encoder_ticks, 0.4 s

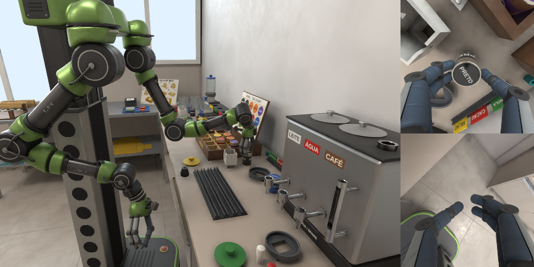R joints -4 -56 130 -3 -49 115, 175 -304 740, 14 -61 -78, -50 -72 48, 12, tips 0 -15 146, 12 14 147, -12 14 147. L joints -8 20 93 -33 -90 -127, 612 209 854, 0 0 -100, 62 79 0, 42, tips 0 30 146, 12 -29 147, -12 -29 147. Torso joints 577. Base. Camera 383 -919 1358, -2 94 -34, 100 2 0
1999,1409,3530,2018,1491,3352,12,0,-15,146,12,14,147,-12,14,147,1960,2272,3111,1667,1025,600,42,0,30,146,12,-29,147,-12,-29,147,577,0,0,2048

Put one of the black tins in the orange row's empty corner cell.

2001,1409,3530,2020,1491,3349,12,0,-15,145,12,13,147,-12,14,147,1957,2288,3137,1658,985,579,25,0,15,141,12,-18,144,-12,-17,144,577,0,0,2048
